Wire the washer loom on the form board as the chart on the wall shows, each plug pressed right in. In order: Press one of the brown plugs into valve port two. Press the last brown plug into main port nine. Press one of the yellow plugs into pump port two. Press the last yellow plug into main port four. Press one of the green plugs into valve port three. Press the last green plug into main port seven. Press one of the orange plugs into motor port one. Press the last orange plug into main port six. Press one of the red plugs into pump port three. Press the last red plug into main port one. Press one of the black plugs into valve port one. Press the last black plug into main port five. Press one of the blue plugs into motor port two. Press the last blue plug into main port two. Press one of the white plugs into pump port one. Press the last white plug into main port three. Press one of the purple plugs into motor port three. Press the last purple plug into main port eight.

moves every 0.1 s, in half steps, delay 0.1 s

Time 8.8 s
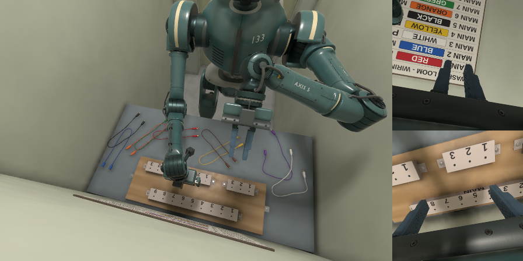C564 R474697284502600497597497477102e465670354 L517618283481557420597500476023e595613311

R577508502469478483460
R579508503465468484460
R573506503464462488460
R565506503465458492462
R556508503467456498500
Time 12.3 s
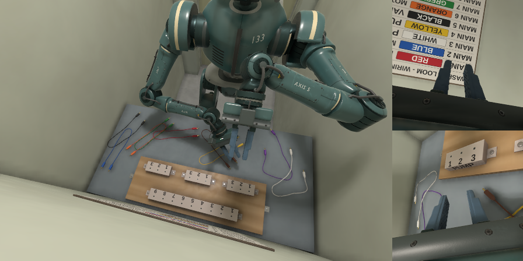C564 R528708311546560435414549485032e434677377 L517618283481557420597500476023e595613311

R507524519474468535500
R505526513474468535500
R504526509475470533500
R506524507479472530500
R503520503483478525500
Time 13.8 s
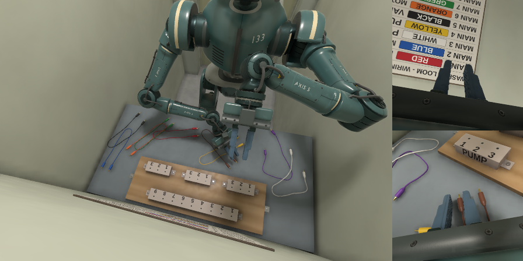C564 R530720315546559433418500443019e434673373 L517618283481557420597500476023e595613311

R498530499
R500524500
hold
hold
R500500500
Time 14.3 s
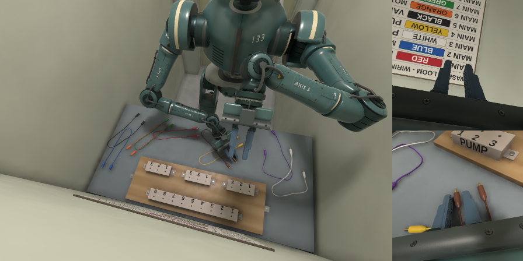C564 R530726315546559433418500443019e435676375 L517618283481557420597500476023e595613311

hold
R500502500
R500504500
R500506500
R500506500
R500506500
R500506500
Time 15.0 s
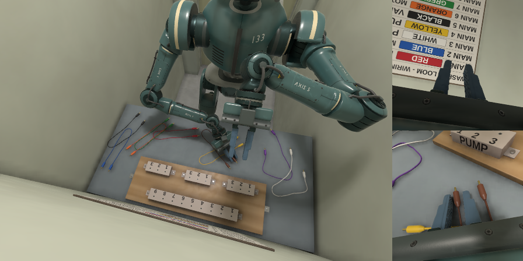C564 R529727315546559433418500443019e435676375 L517618283481557420597500476023e595613311

R500500500
hold
hold
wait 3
R500500500500500500481
hold
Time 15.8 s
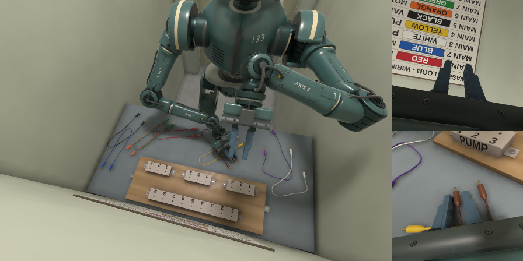C564 R530727315546559434418500443019e435676375 L517618283481557420597500476023e595613311

hold
hold
hold
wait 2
R494482501502502500500
R490458502503504497500
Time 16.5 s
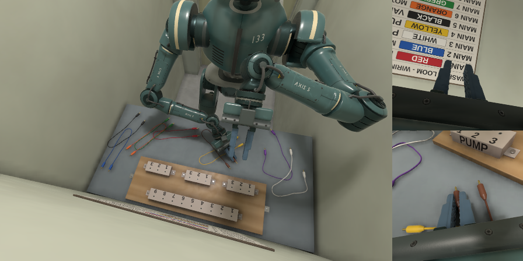C564 R529727315546559433418500443008e435676375 L517618283481557420597500476023e595613311

R486430495506512490500
R484410485508524484500
R479396481511532479500
R471392482514538474500
R463394484516540471500
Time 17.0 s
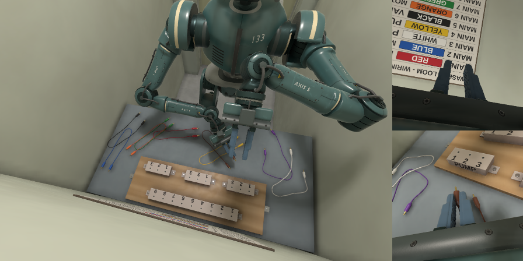C564 R526710314543558431412511454008e431671373 L517618283481557420597500476023e595613311

R457398486517542469500
R452408489517542469500
R449416492517542467500
R445424495515542468500
R444430499515542468500
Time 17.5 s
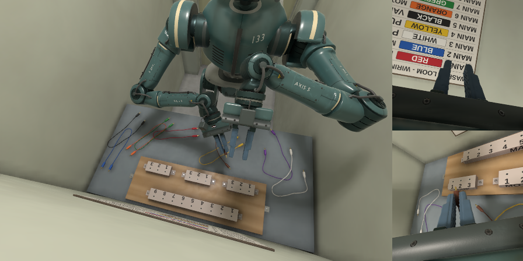C564 R513681310531559426410543497008e427667373 L517618283481557420597500476023e595613311

R441436502517540467500
R439440505517540467500
R438442507517542467500e491496506
R437446512517542467500
R438450515515540468500
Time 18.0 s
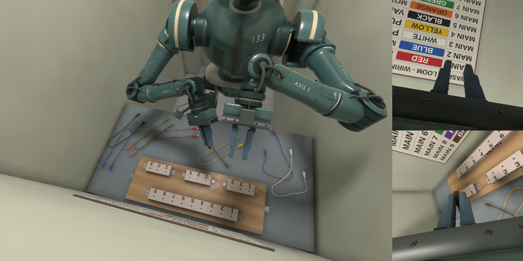C564 R497664311521563425434565537008e424665374 L517618283481557420597500476023e595613311

R434450516515540468500
R433452519514540466500
R431456521516540465500
R430462524516540465500e468474520
R425468521515540468500e448456538
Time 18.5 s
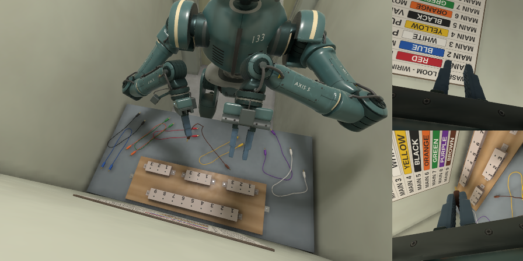C564 R479651316514568428476573564008e419662378 L517618283481557420597500476023e595613311

R418480512514540466500e446458557
R417494504514540466500e460480563
R419522491514540466500
R431546480514540466500
R444564473514542466500
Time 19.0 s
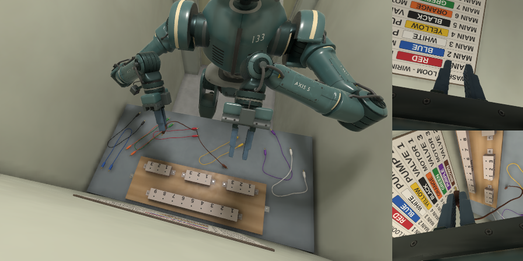C564 R458648318511574433525563574008e408655392 L517618283481557420597500476023e595612311

R456574472512540466500
R466582471512540466500
R470588472514540466500
R473594474514540464500
R473600476512542464500e534550520
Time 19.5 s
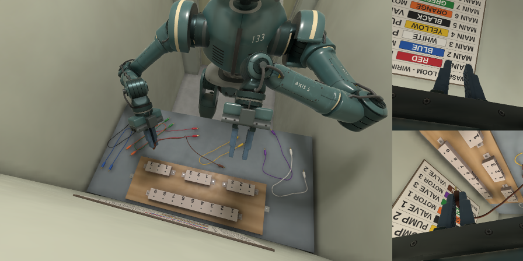C564 R446668310512579439568538563008e411665401 L517618283481557420597500476023e595613311

R473602476510540467500
R476608477511538468500
R479606483510534473500
R484598487509528477500
R490576492505516486500
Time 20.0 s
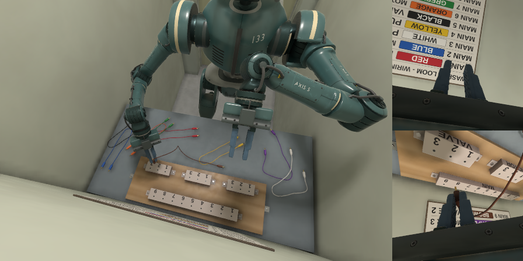C564 R440697304515581443593507535008e421677406 L517618283481557420597500476023e595613311

R495552495502508493500
R500526498
R500508498
hold
hold
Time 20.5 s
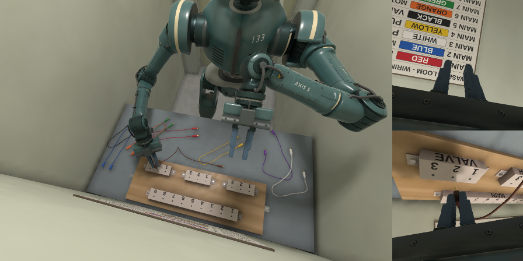C564 R438709303516581444596500527008e424680407 L517618283481557420597500476023e595613311

hold
hold
hold
hold
R500504500
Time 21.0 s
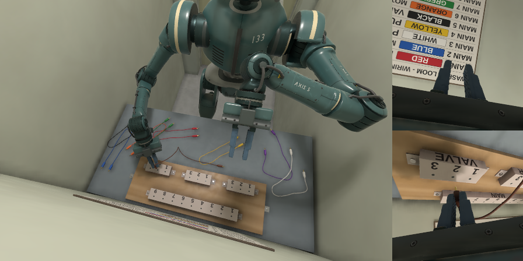C564 R438709303516581444596500527008e424680407 L517618283481557420597500476023e595613311

R498510500500500498500
R498516500
R498518499
R498520500
R500522500
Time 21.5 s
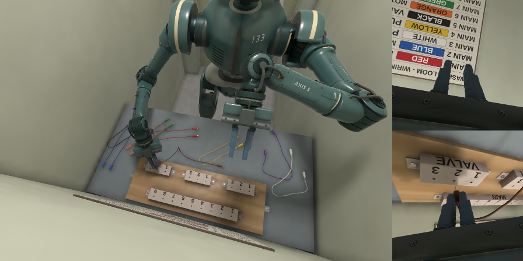C564 R438712303517581444596499527008e425681407 L517618283481557420597500476023e595613311

R500520498
R500512494
R501508496
R501512498502500500500
R500518502
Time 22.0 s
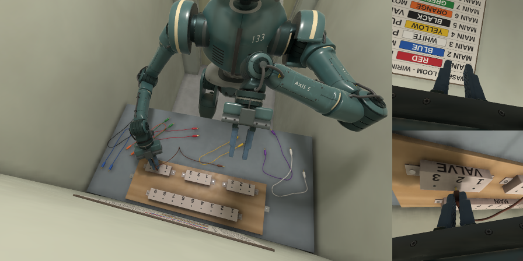C564 R438715303517581444596499527008e426682407 L517618284481557420597500476023e595613311

R501524504504500501500
R500522502
hold
hold
hold
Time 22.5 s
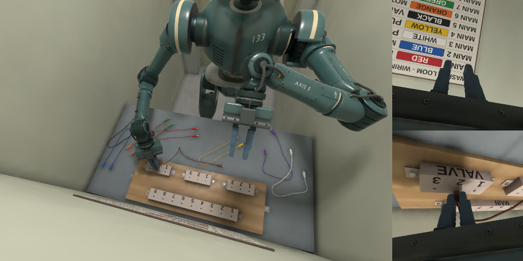C564 R438716303516581444596499527008e426682408 L517618284481557420597500476023e595613311

hold
R501526504506500500500
R501534506508500500500
R502540508
R502542510510498500500
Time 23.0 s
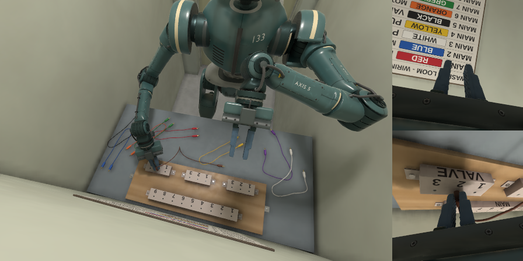C564 R438718303516581444596499527008e426682407 L517618284481557420597500476023e595613311

R502546510
R502550510515500501500
R503552512
hold
hold
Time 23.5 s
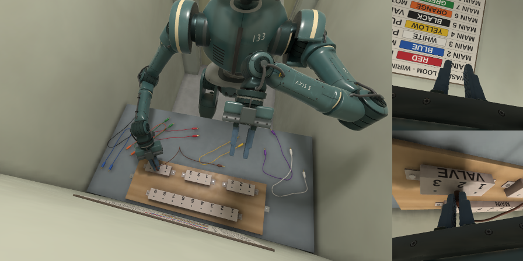C564 R438718303516581443596500527007e426682408 L517618284480557420597500476023e595613311

R502540508512500499500
R501528506508500500500
R501518504506500500500
R500510502504500499500
R500504500502500500500
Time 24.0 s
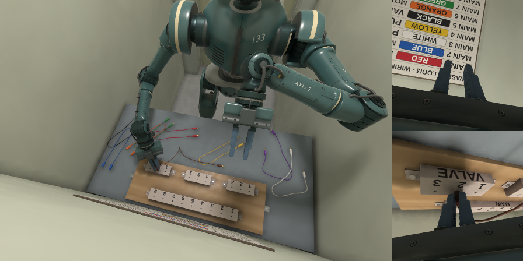C564 R438718303516581443596500527007e426682408 L517618283481557420597500476023e595613311

R500498498500500500500
hold
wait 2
R500498498498500500515
hold
hold
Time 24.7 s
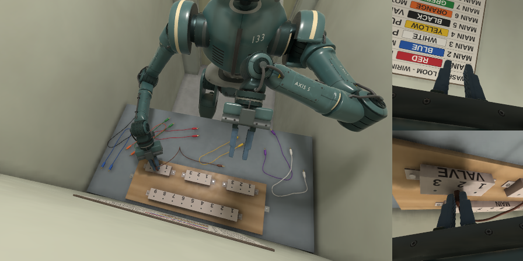C564 R438717302516581443596500527013e426682408 L517618283481557420597500476023e595612311

hold
R501498504
R499484511
R497466519501500498500
R505450528501504487500e490494519
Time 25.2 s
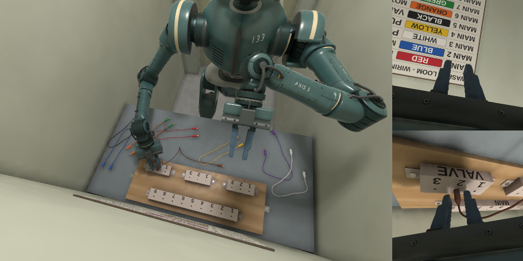C564 R437716303516581443596500527022e425682409 L517618283481557420597500476023e595613311

R518442531502508475510
R533444527505514462500
R546452518509516452500
R556464511512518448500
R557472504512518448500
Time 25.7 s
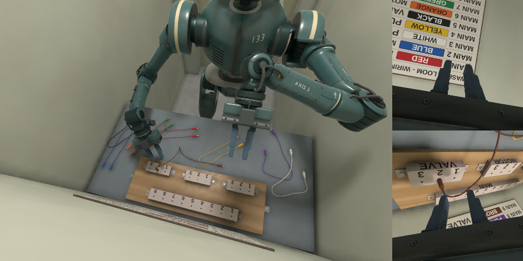C564 R444702310532576444595473518032e425681413 L517618283481557420597500476023e595613311

R558478502514518449500
R558482502519518450500
R558484500523518451500
R557488498525516452500
R557492498526516456500
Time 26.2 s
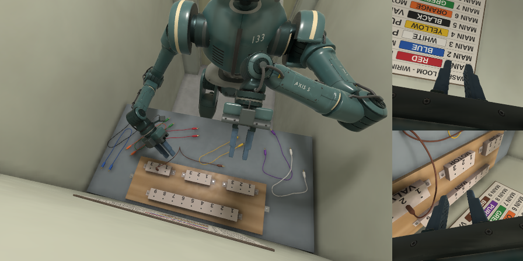C564 R459696311556564447573432494032e432687410 L517618283481557420597500476023e595613311

R557494498529518458500
R557496498533518459500e541518482
R557500498536516462500
R559504498538516464500
R557506498541518467500
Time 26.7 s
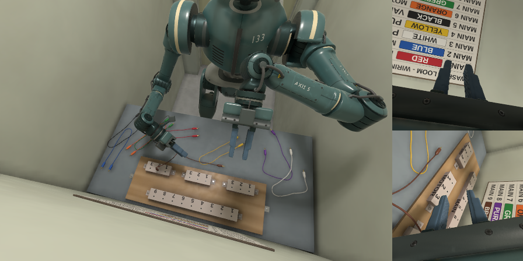C564 R475694310571554454539416462032e442692405 L517618283481557420597500476023e595612311

R557510498544518470500
R557514498545516474500
R559518498548518476500
R559520498549518480500
R557524498550518486500
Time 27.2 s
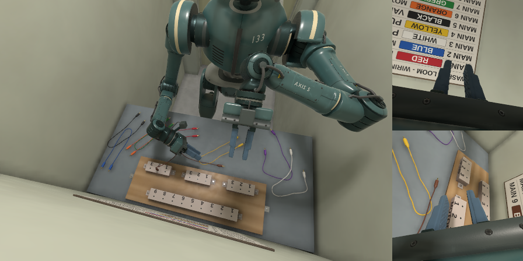C564 R491697310578551463508433426032e452694401 L517618283481557420597500476023e595613311

R557528496551520489500
R557536496550520494500
R557542496550520496500
R549550498548520501500e544502479
R539556499544518503500
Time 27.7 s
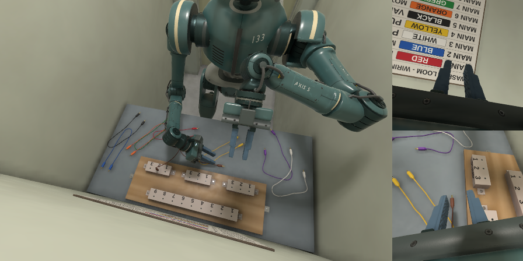C564 R506706309577559475488474404032e461695394 L517618283481557420597500476023e595613311

R524552498534516504500
R510542498524512504500
R502524500
hold
R500500500500500500500
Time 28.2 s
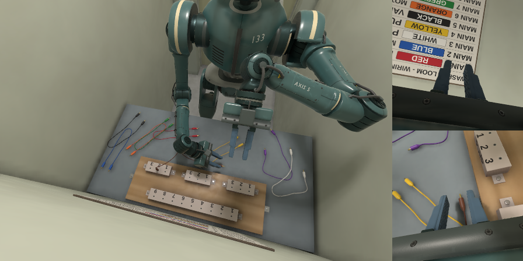C564 R512717308572567483477500403032e468695391 L517618283481557420597500476023e595613311

hold
R500500500500500500488
R500508498500498500500
R500520498
R499530496500496500500
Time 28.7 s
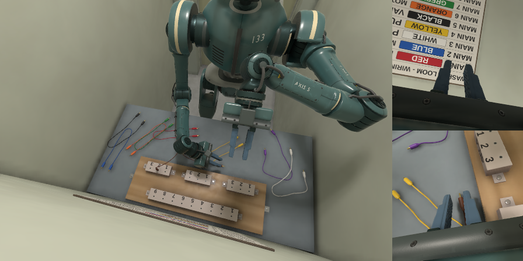C564 R512719308573567483477500403020e468695391 L517618283481557420597500476023e595613311

R499536496500494500500
R499532496
R498526499500498500500
R498518500
R500512500
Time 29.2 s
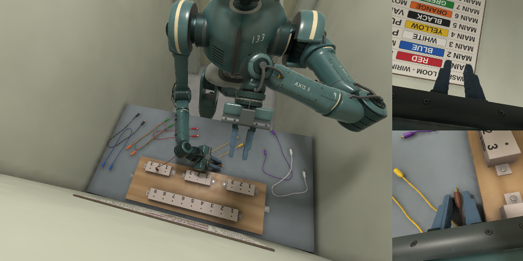C564 R512727308573567486481501402020e467695390 L517618283481557420597500476023e595613311

R500506500
hold
R500504500500500500480
hold
hold
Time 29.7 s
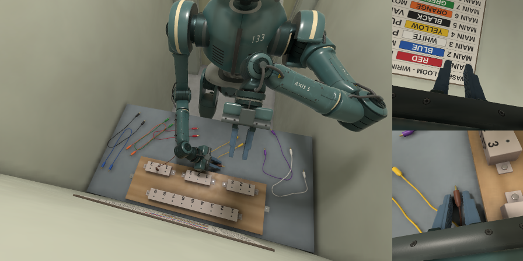C564 R512727308573566486481500402014e467695390 L517618283481557420597500476023e595613311

hold
hold
hold
R495484495499500502500
R488464493497498505500
R476434487487494514500
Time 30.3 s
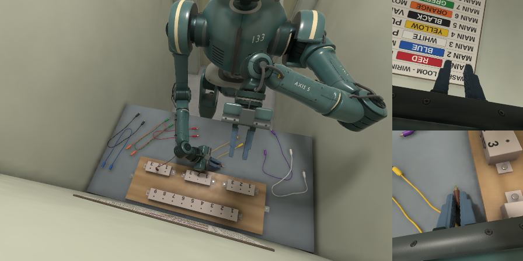C564 R511726308573567486481500402009e467695390 L517618283481557420597500476023e595613311

R466418486479490524500
R454412481473486531500
R446412474470482536500
R439422472469480541500
R433434469469478543500
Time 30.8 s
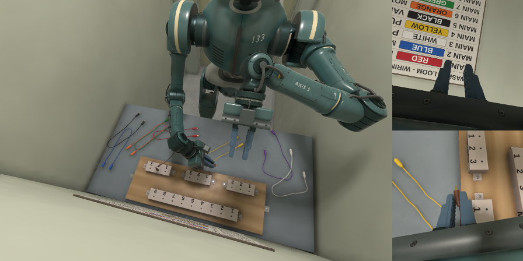C564 R501706303558578478493477403010e459691383 L517618283481557420597500476023e595613311

R428446468471478542500
R428458466473478542500
R425468465476476543500
R423474465478476545500
R421478464480478544500
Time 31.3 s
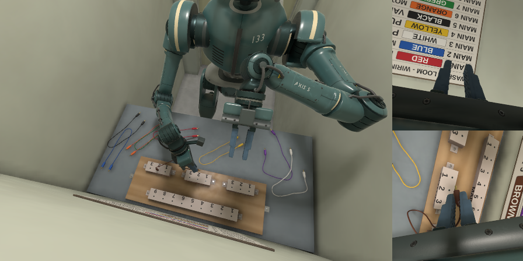C564 R482692294531589465527457414010e445681374 L517618283481557420597500476023e595613311

R421482462481478546500
R419490463483476548500
R416496461485476547500
R412504460485478549500
R410514461487478548500
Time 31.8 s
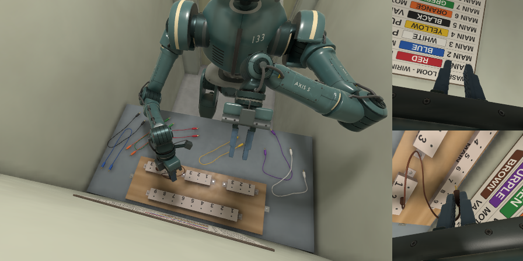C564 R460688284501589453562463431010e434672372 L517618283481557420597500476023e595613311

R412530460489478548500
R414550460492480549500e476486510
R435572469495482545500
R460582481497486536500
R482576494498492523500
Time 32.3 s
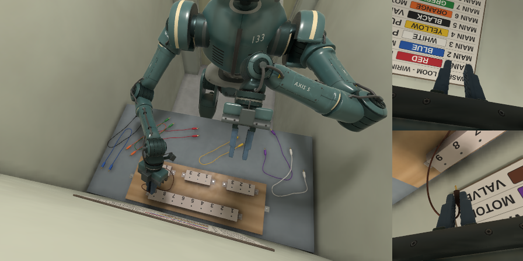C564 R438699274474578444585491448010e427668374 L517618283481557420597500476023e595613311

R496556499499496511500
R500530500
hold
R502502501
hold
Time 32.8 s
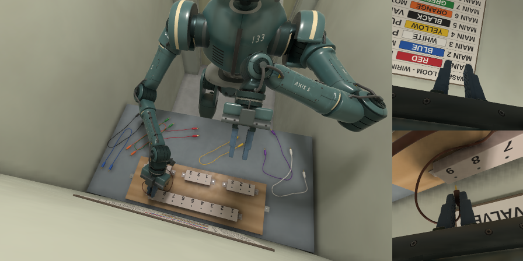C564 R435711273468574442588500452010e429671376 L517618283481557420597500476023e595613311

hold
hold
R502508501
R505514503500500498500
R504518501
R502516500
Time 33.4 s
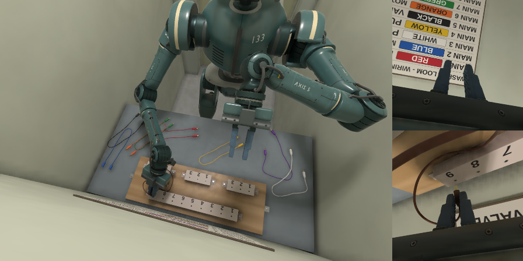C564 R436712273468575442588500452010e429672376 L517618283481557420597500476023e595613311

R500512498
R497508497
R497508497
R500512500502500500500
R500520502
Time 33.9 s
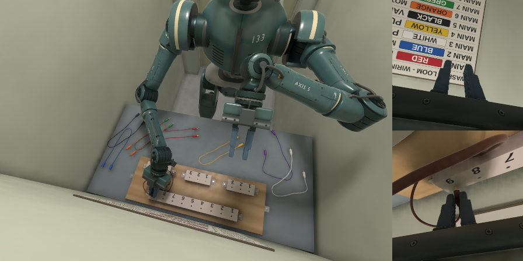C564 R436715273468575442588499452010e430673376 L517618284481557420597500476023e595613311

R499526504504500499500
R499526504
hold
hold
R499528504506500499500
R500538506508500498500
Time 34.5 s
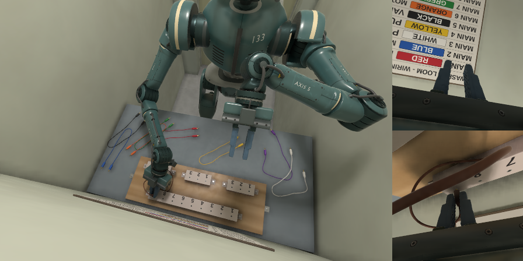C564 R436717273468575442588500452010e431673376 L517618284481557420597500476023e595613311

R498544509510502498500
R499546511512502497500
R499552513
R499556513514500497500
R499558513
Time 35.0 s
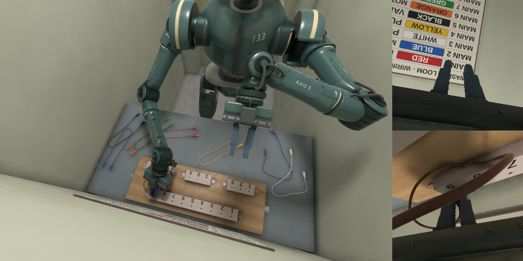C564 R436718273468574442587500451010e432674376 L517618284480557420597500476023e595613311

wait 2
R499546511512500497500
R500532506510500498500
R499522504506500499500
R499512502504500499500e496496499
R500504500502500500500e496494499
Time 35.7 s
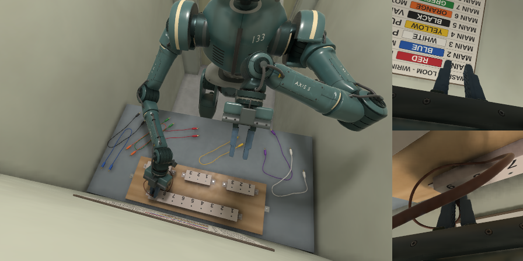C564 R436718273468575442587500452010e431674376 L517618284481557420597500476023e595613311

R500500500500500500500
R500498498
hold
hold
R500498498500500500512
hold
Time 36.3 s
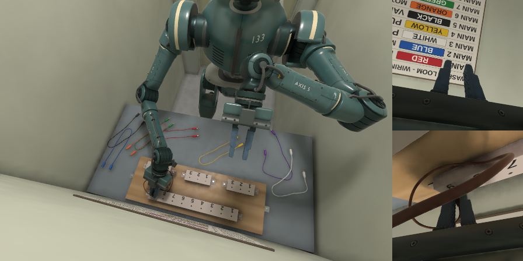C564 R436718273468575442588500452010e431673376 L517618283481557420597500476023e595613311

R500500500
hold
R501500504
R505486511
R514468523500500498500
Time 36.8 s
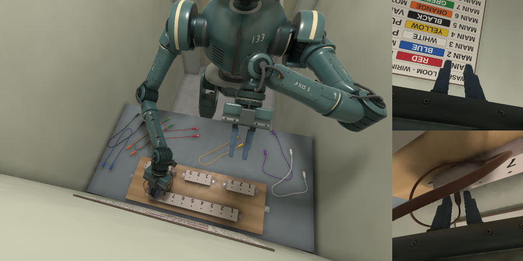C564 R436717273468575442588500452022e431673376 L517618283481557420597500476023e595613311

R534450537501498487500
R554440551504498474510
R572442556508498459500
R584452557512496450500e486500520
R592462555513496445500e493502514
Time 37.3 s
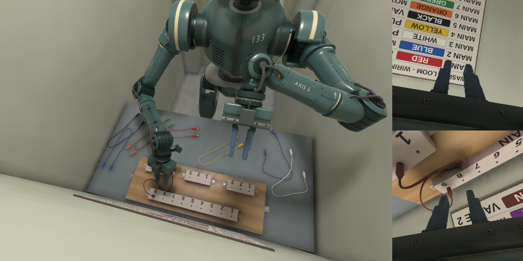C564 R450703285487582444586482453032e426673382 L517618283481557420597500476023e595613311

R594468553517498444500
R595474551521498443500
R595478549521498445500
R597484552526500448500
R599488552531502451500
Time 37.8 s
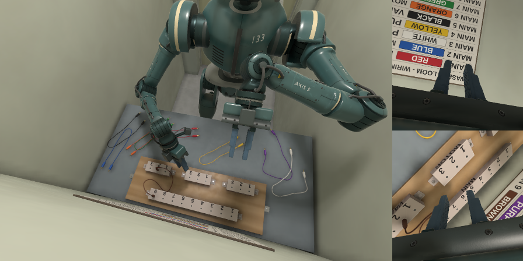C564 R474695299531586459569450448032e427676384 L517618283481557420597500476023e595613311

R604496553536502454500
R604500554539500457500
R607510558545500464500
R609516557547500472500
R611524559550500479500
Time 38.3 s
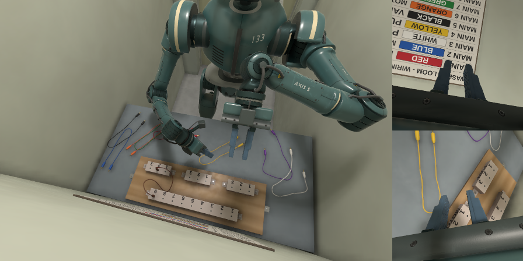C564 R499695312560579485550449430032e439683383 L517618283481557420597500476023e595613311

R609530557552500485500
R607540556549498492500
R602548553547496499500
R588556546542496502500
R569560536534498504500
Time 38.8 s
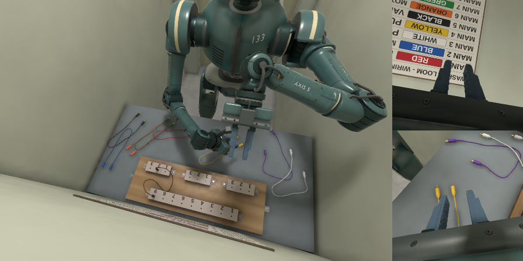C564 R531706329568569523546484413032e457689379 L517618283481557420597500476023e595613311

R543558522524498504500
R519548512516498504500
R505528503
hold
hold
